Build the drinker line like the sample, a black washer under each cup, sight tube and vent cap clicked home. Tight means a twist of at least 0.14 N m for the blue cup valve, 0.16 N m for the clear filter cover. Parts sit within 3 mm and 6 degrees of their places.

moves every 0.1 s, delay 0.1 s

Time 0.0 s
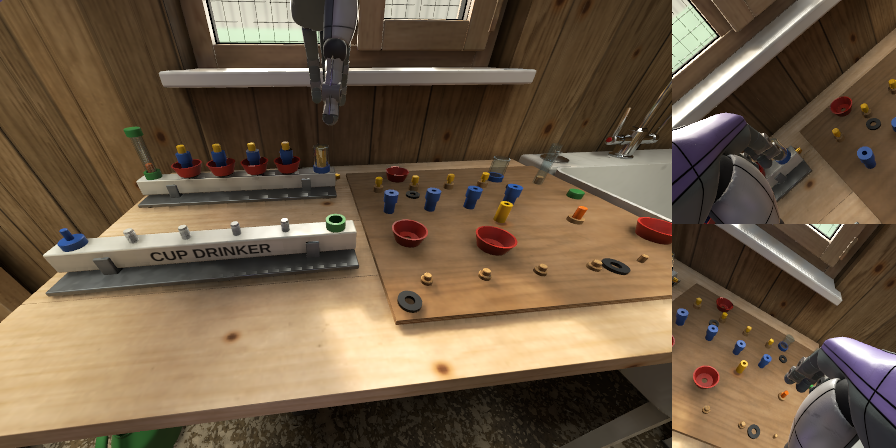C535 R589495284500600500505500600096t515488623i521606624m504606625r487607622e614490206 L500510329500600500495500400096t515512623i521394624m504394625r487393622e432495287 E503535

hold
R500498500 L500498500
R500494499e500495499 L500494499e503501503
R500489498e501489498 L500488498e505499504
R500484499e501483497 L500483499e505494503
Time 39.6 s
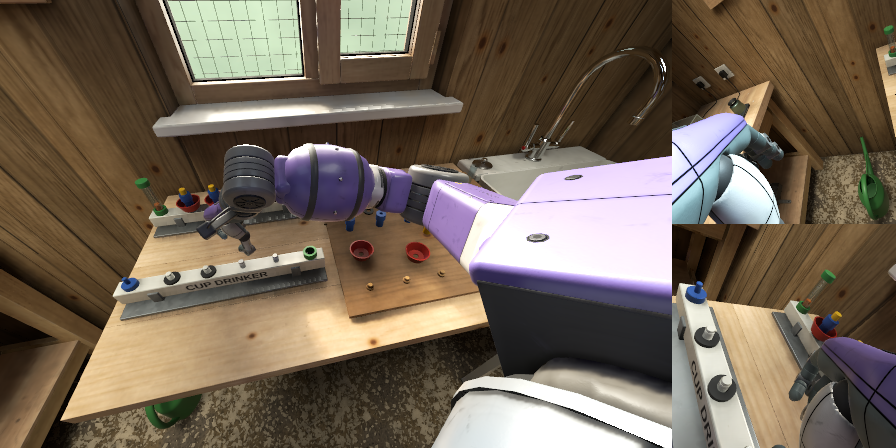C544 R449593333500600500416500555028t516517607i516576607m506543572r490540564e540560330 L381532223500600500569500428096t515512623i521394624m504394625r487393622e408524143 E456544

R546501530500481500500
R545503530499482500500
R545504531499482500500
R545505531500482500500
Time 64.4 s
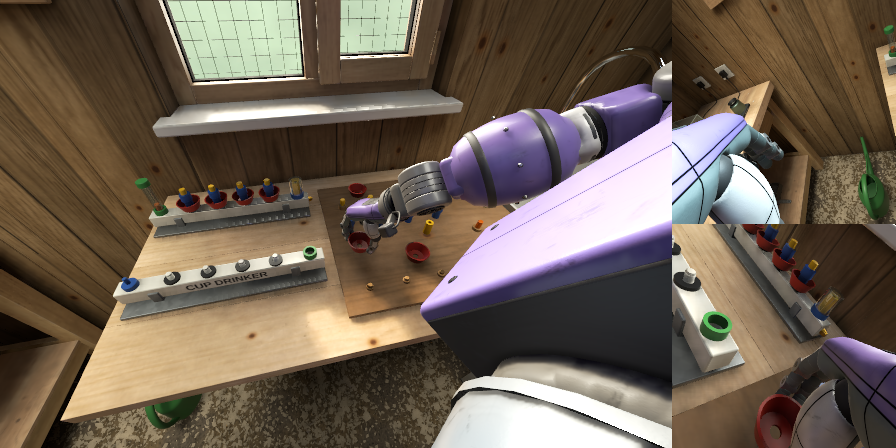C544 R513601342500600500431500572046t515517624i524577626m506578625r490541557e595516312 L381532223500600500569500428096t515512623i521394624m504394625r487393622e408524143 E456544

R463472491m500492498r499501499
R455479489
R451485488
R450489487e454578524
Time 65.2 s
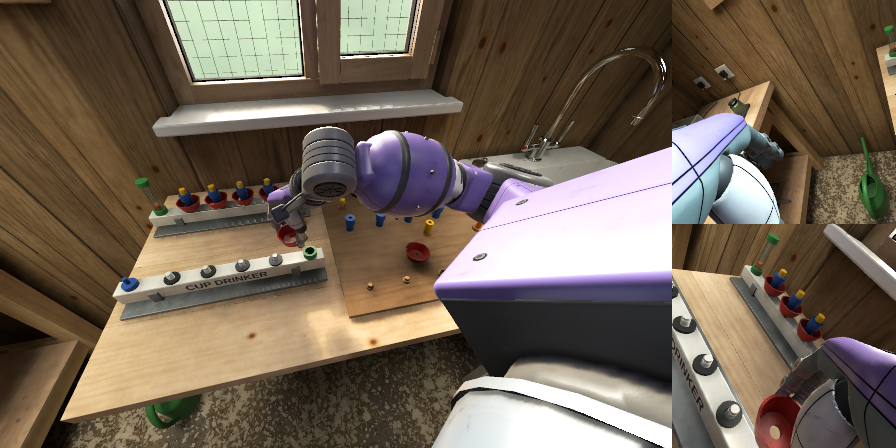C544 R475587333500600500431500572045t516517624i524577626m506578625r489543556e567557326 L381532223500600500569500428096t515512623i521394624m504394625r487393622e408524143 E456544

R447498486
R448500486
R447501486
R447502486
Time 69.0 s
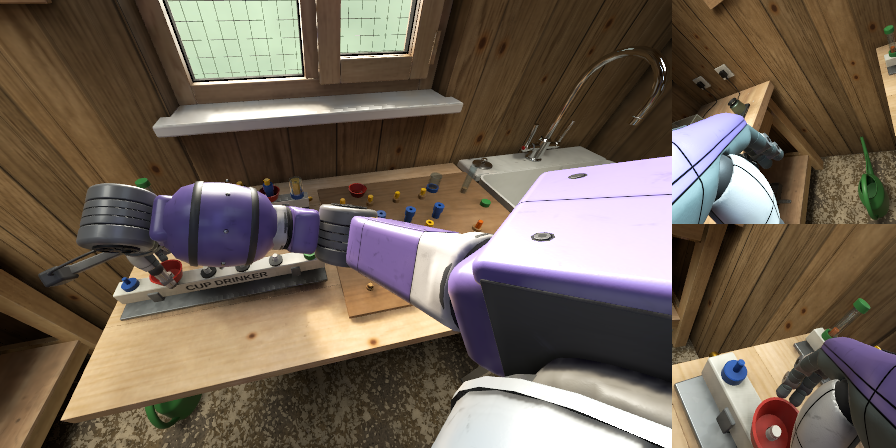C544 R416595318500600500431500572063t515508624i524586625m506587626r490541559e504569317 L381532223500600500569500428096t515512623i521394624m504394625r487393622e408524143 E456544

R530486512r500500504e525496515
R542491516e537498518
R549495518r500500501
R552498518r500500501
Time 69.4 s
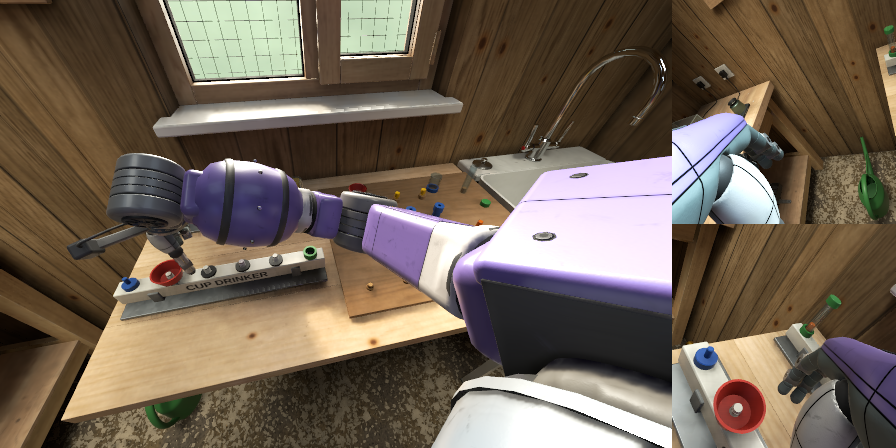C544 R428588322500600500431500572070t515504624i524589625m506589626r490540565e514567323 L381532223500600500569500428096t515512623i521394624m504394625r487393622e408524143 E456544

R555501518
R555503516
R555504515
R555505515e563486501
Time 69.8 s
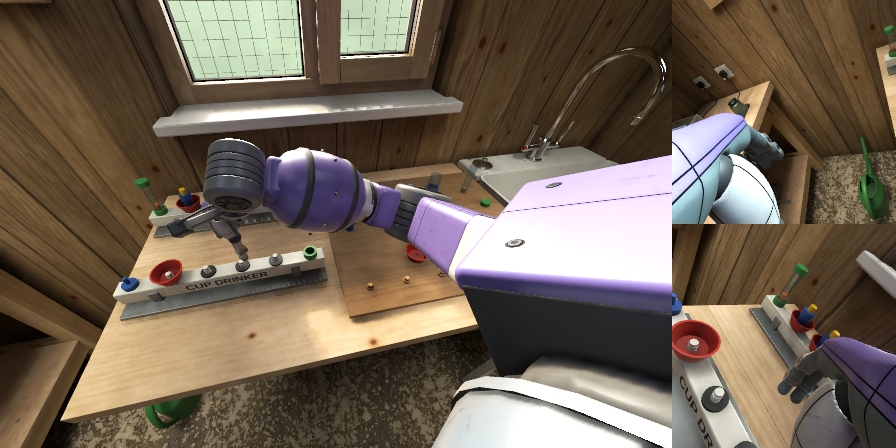C544 R451588330500600500431500572070t515504624i524589625m506589626r490540566e538567327 L381532223500600500569500428096t515512623i521394624m504394625r487393622e408524143 E456544

R553505513e564479498
R556506513
R555507511
R556507510
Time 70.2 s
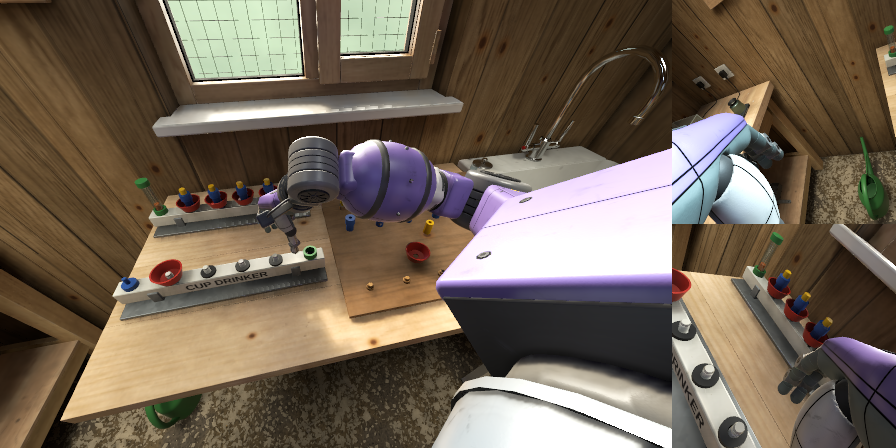C544 R475590336500600500431500572070t515504624i524589625m506589626r490540566e566559326 L381532223500600500569500428096t515512623i521394624m504394625r487393622e408524143 E456544

R555507509
R556507509
R556507507
R555507506e517420472
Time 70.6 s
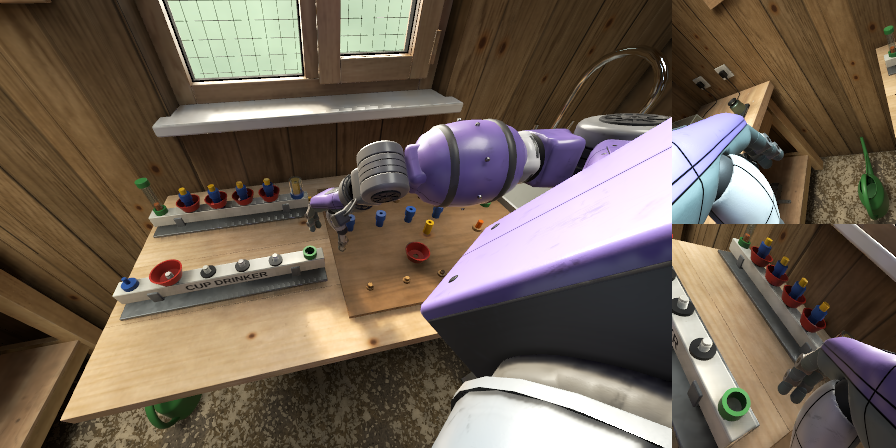C544 R499594339500600500431500572070t515504624i524589625m506589626r490540566e590531317 L381532223500600500569500428096t515512623i521394624m504394625r487393622e408524143 E456544

R555507505e511441470
R556507504
R556508501
R555509501
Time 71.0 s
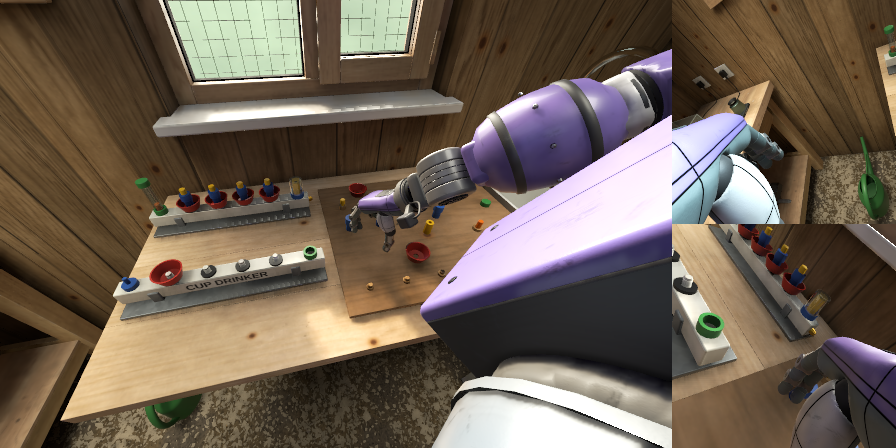C544 R523597341500600500431500572070t515504624i524589625m506589626r490540566e596503305 L381532223500600500569500428096t515512623i521394624m504394625r487393622e408524143 E456544

R549511500
R542512499
R529513499
R516511499
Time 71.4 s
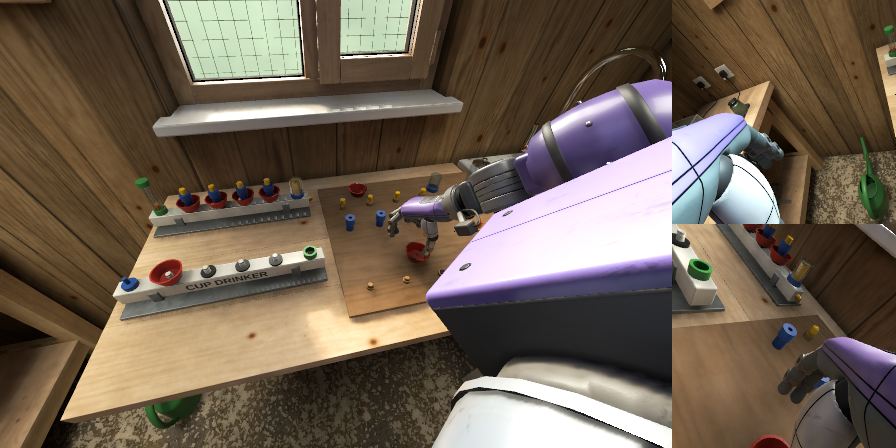C544 R544601342500600500431500572070t515504624i524589625m506589626r490540566e601498294 L381532223500600500569500428096t515512623i521394624m504394625r487393622e408524143 E456544

R507507500
R502503500
hold
hold
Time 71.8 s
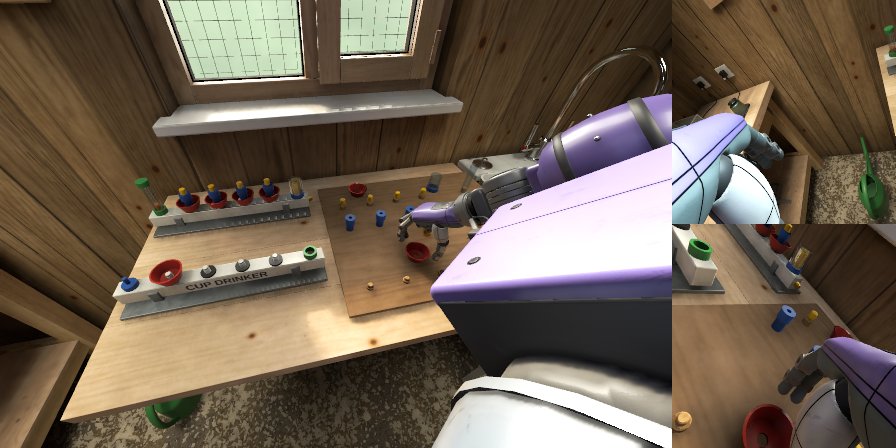C544 R548605341500600500431500572070t515504624i524589625m506589626r490540566e603500293 L381532223500600500569500428096t515512623i521394624m504394625r487393622e408524143 E456544

R499505500t500504500i500497500m500497500
R499510500t500509500i500491500m500492500
R499512500t500513500i500488500m500488500
R499510500t500503500i500499500m500499500
